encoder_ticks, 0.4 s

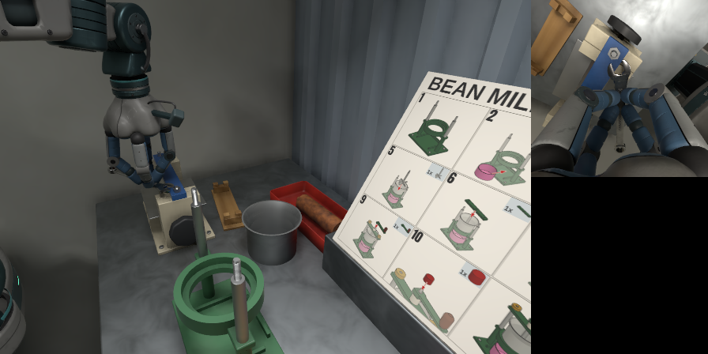R joints 48 -76 0 104 -11 76 -127, 445 50 149, -2 4 -100, -96 26 3, 9, tips 0 -12 159, 16 0 159, 0 17 156, -14 0 156. Torso joints 519. Base. Camera 364 -529 431, 45 75 -48, 85 -53 -2
2595,1185,2049,3226,1928,2911,607,9,0,-12,159,16,0,159,0,17,156,-14,0,156,519,0,0,2048

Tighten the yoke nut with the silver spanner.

2618,1168,2032,3246,1927,2915,445,0,0,15,142,-21,0,133,0,-13,136,15,0,136,519,0,0,2048
